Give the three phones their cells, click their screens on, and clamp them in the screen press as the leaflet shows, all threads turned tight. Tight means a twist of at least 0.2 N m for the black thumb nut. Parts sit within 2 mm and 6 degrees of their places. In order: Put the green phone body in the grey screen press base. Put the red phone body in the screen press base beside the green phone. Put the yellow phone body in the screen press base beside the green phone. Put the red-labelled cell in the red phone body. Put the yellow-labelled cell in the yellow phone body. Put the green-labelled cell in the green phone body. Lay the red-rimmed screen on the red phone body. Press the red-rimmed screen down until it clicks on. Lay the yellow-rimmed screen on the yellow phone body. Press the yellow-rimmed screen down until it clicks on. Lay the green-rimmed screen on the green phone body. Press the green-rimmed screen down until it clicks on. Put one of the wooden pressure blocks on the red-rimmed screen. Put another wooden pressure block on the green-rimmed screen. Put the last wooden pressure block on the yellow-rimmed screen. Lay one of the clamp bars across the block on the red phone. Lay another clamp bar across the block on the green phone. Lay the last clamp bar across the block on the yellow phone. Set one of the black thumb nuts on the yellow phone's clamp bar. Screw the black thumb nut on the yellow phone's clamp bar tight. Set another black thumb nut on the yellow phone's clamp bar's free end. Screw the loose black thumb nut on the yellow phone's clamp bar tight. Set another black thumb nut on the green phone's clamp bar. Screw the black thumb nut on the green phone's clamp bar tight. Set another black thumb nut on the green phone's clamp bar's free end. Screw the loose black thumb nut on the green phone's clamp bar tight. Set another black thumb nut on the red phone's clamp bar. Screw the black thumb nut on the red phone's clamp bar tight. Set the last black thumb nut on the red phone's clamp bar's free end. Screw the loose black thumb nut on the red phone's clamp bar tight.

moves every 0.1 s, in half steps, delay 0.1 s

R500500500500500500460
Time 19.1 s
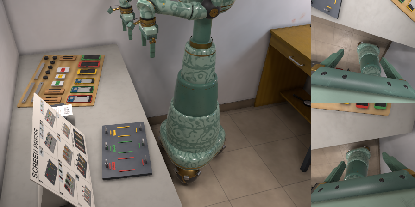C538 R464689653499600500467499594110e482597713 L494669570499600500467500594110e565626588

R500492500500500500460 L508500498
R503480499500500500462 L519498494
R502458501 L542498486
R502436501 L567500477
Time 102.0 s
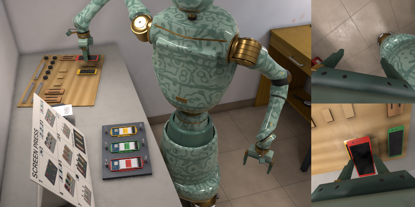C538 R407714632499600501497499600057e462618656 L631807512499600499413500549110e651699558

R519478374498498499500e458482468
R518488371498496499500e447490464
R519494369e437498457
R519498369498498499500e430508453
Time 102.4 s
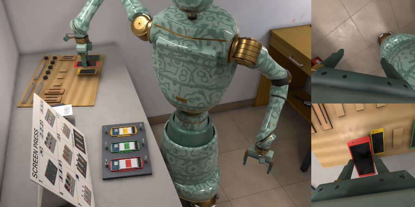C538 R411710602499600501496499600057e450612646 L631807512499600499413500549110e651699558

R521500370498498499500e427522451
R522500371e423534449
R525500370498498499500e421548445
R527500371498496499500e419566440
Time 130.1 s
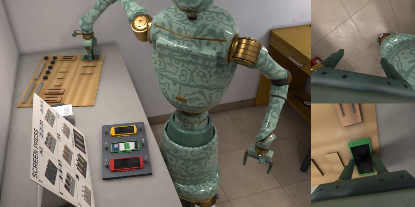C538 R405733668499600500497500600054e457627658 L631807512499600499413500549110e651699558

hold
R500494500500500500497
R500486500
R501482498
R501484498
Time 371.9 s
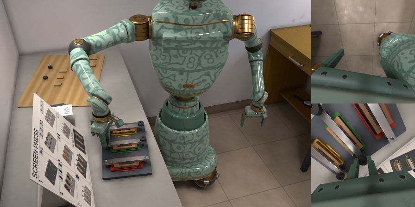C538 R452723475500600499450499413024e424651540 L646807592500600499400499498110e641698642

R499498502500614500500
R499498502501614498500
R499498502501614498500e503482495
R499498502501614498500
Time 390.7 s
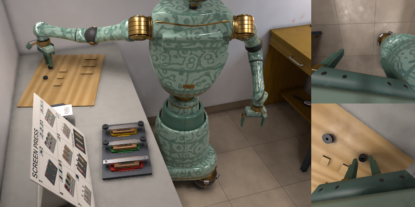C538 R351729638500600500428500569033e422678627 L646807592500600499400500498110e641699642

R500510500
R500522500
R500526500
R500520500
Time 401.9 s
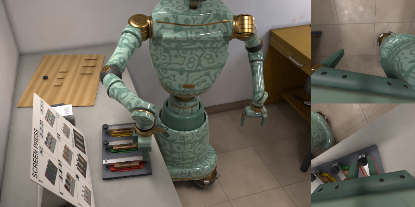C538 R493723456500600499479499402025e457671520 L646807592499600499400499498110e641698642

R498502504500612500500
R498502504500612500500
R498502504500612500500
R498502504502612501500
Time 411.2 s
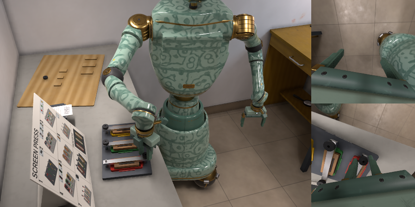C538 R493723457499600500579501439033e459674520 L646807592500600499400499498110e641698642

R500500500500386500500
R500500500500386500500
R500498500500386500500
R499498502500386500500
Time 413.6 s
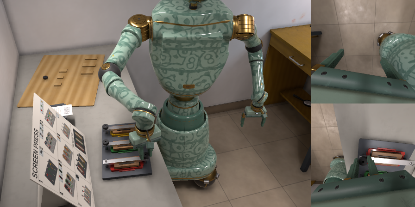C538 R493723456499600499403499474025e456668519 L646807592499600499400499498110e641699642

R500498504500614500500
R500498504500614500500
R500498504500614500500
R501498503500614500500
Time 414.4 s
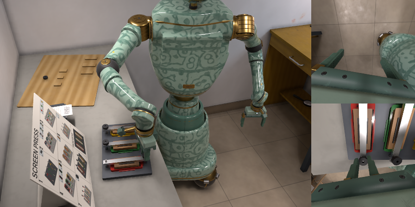C538 R493723456499600499483500599025e455662518 L646807592500600499400499498110e641699642

R501498503500524500500
hold
R501498503500500500500
hold
R501498503500492500510
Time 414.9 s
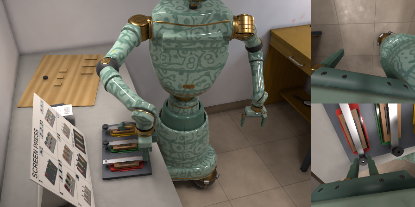C538 R493723456499600499494501600025e455662518 L646807592500600499400499498110e641699642

R501498503500452500508
R502498501500410500500
R500500500502390501500
R500500500500386500500
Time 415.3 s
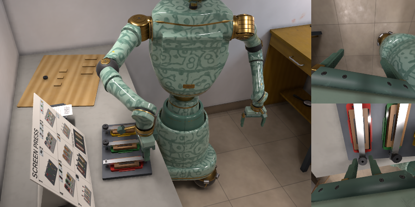C538 R493723457499600499462500593033e455663518 L646807592500600499400499498110e641699642

R500500500500386500500
R500498500500386500500
R502498501502386501500
R499500502500386500500
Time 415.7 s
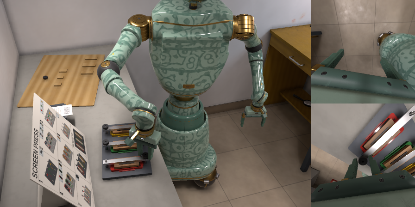C538 R493723457499600499406500534033e456666519 L646807592500600499400500498110e641699642

R500500500500386500500
R499500502500386500500
R500498500500386500500
R498498499502386501500
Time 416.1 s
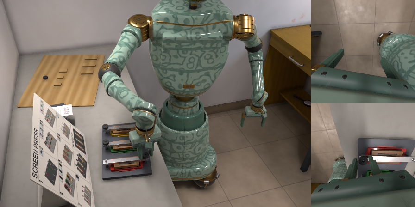C538 R493723457499600499417499444033e456670520 L646807592500600499400499498110e641699642

R500500500502386501500
R502500501500386500500
R502500501500386500500
R499498502500386500500
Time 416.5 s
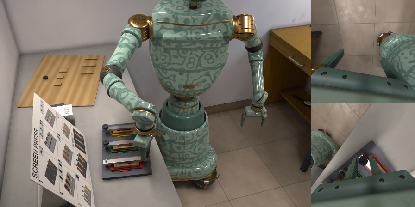C538 R493723457499600500477500403033e457672520 L646807592500600499400499498110e641699642

R500498500500386500500
R500500500500386500500
R500500500500388500500
R500498500500386500500e502502501
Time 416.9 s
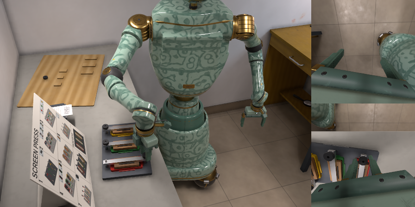C538 R493723457499600500557500418033e458674520 L646807592500600499400499498110e641699642

R500498500500386500500
R500500500500386500500
R499500502500386500500
R499500502500386500500
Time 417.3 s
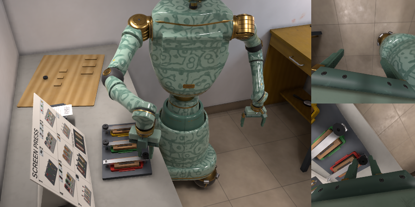C538 R493723457499600500600501497033e459676520 L646807592500600499400499498110e641698642

R500498500500386500500
R500500500502402501489
R500500500500480500500
R500500500500564500500
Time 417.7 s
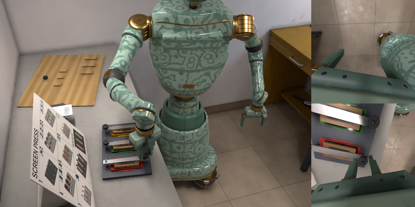C538 R493723457499600500577501564025e460677521 L646807592499600499400499498110e641698642

R499500502500606500495
R499500502500614500500
R499500502500614500500
R500500500500614500500
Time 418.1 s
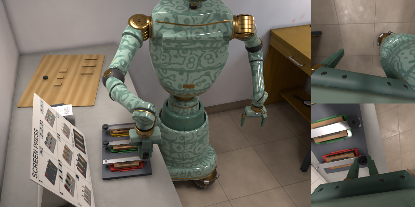C538 R493723457499600500600501505025e459676520 L646807592499600499400499498110e641698642

R500500500499614502500
R499500502499614502500
R499500502500614500500
R499500502500614500500
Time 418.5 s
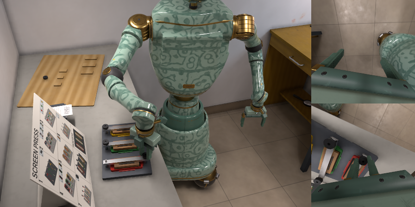C538 R493723457499600500571500429025e458674520 L646807592500600499400499498110e641698642

R499500502500614500500
R499500502500614500500
R499500502500614500500
R499500502500614500500
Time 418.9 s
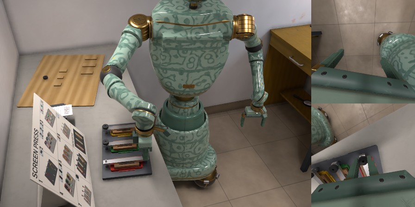C538 R493723457499600500495500400025e457672520 L646807592499600499400499498110e641698642

R499500502500614500500
R499500502499614502500
R499498502499614502500
R499498502500614500500
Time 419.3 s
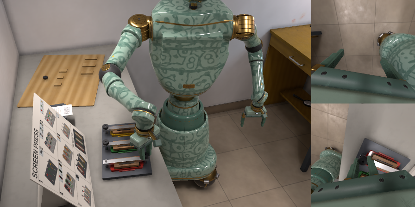C538 R493723456499600499416499446025e457669519 L646807592500600499400499498110e641698642

R499500502500614500500
R499500502500614500500
R499498502500614500500
R499498502500614500500
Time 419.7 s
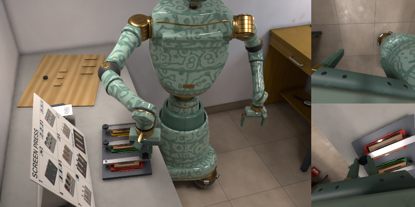C538 R493723456499600500401499516025e456667519 L646807592500600499400499498110e641698642

R499498502500614500500
R501498503499614502500
R501498503499614502500
R501498503500600500510
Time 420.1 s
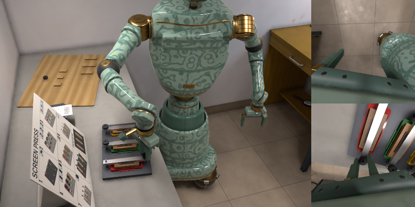C538 R493723456499600499455500589025e456663518 L646807592500600499400499498110e641698642

R499498502500522500508
R499498502500438500500
R500500500501394498500
R500500500503384499500
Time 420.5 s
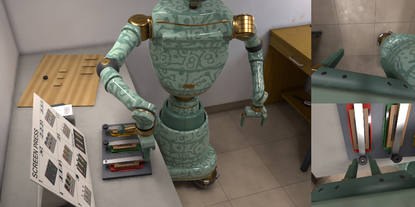C538 R493723457499600499462500593033e455663519 L646807592500600499400499498110e641698642

R500500500500384500500
R500498500500386500500
R499498502500388500500
R500498500500386500500
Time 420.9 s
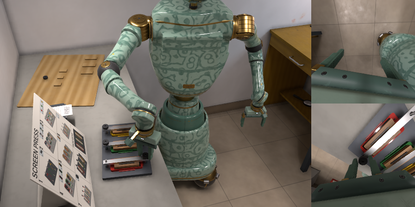C538 R493723457499600500403499523033e456667519 L646807592500600499400499498110e641698642

R500500500500386500500
R502500501500386500500
R500498500500386500500
R499500502500386500500
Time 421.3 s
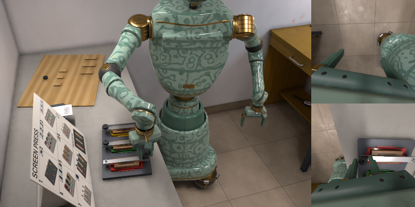C538 R493723457499600500412499453033e457669519 L646807592500600499400499498110e641698642

R500500500500386500500e502504501
R502498501500386500500
R500498500500386500500
R500500500500386500500
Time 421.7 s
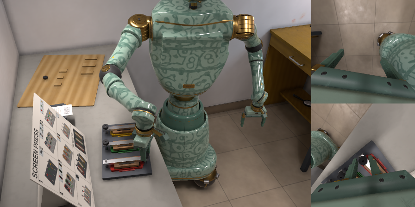C538 R493723457499600500477499403033e457671520 L646807592500600499400500498110e641698642

R500500500500386500500
R500500500500386500500
R499500502500386500500
R499500502500388500500
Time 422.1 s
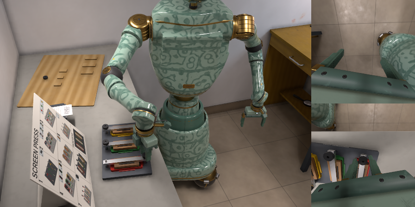C538 R493723457499600500565500424033e459674520 L646807592500600499400499498110e641698642

R500498500500388500500
R500498500500386500500
R500498500500386500500
R500500500500386500500
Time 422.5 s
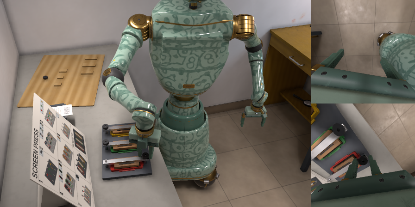C538 R493723457499600500600501497033e460676520 L646807592499600499400499498110e641698642

R500500500500386500500
R499500502500394500500
R501500503500432500500
R500498500500474500500
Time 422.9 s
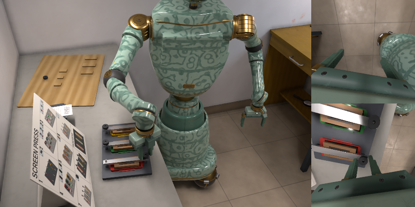C538 R493723457499600500578501563033e460678521 L646807592499600499400499498110e641698642

hold
hold
R500500500500548500489
R500500500500594500500
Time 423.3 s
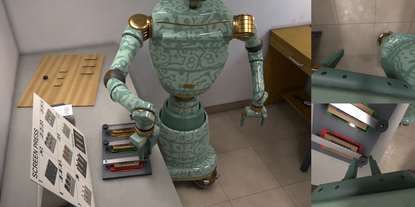C538 R493723457499600500570501572033e461678521 L646807592500600499400499498110e641698642

R499498502500612500500
R499498502500614500500
R499498502499614502500
R499498502499614502496
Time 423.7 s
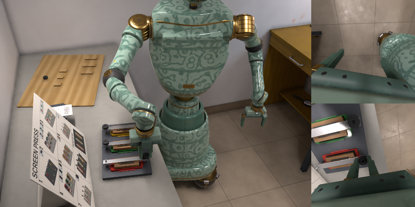C538 R493723457499600500600501495025e460676520 L646807592500600499400499498110e641698642

R499498502500614500500
R499498502500614500500
R499498502500614500500
R499498502499614502500
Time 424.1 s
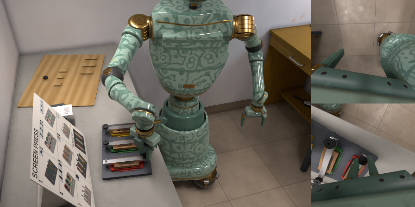C538 R493723457499600500563500422025e458674520 L646807592500600499400499498110e641698642

R501498503499614502500
R501498503500614500500
R501498503500614500500
R499498502500614500500
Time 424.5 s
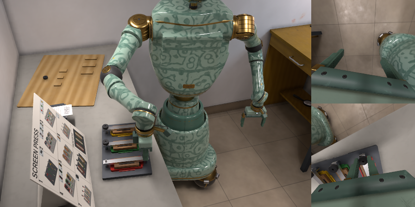C538 R493723457499600500484500401025e457671520 L646807592500600499400500498110e641698642

R499498502500614500500
R499498502499616502500
R499498502499614502500
R501498503500614500500
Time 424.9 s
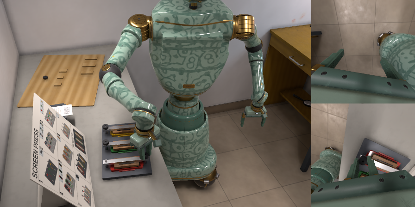C538 R493724457499600500422499437025e457670519 L646807592500600499400499498110e641698642

R499498502500614500500
R499498502500614500500
R499498502499614502500
R499498502499614502500
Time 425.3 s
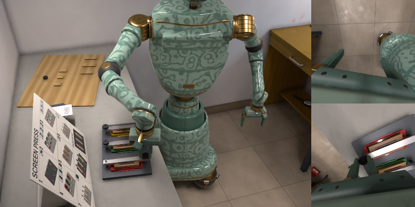C538 R493724457499600500403499526025e456666519 L646807592500600499400499498110e641698642

R499498502500614500500
R499498502500614500500
R499498502499616502500
R497498501499604502510
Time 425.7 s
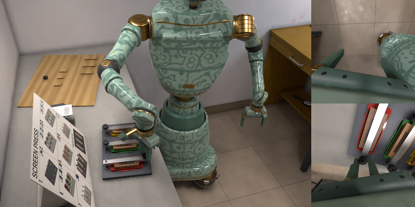C538 R493723457499600500445500583026e456664518 L646807592499600499400499498110e641698642

R499498502500532500507
R502498501500456500500
R502500501500420500500
R500500500500412500500
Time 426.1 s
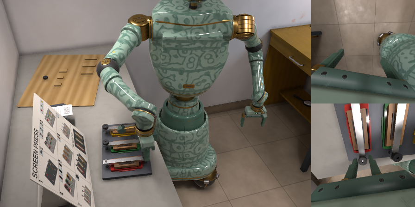C538 R493723457499600499461500592032e456664519 L646807592500600499400499498110e641698642

R499498502500410500500
R500498500500424500488
R500498500500488500500
R499500502500554500500
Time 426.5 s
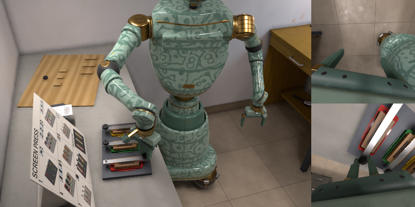C538 R493723457499600499419500559024e456666519 L646807592500600499400499498110e641698642

R499500502500588500500
R499500502500590500494
R497500501500560500500
hold
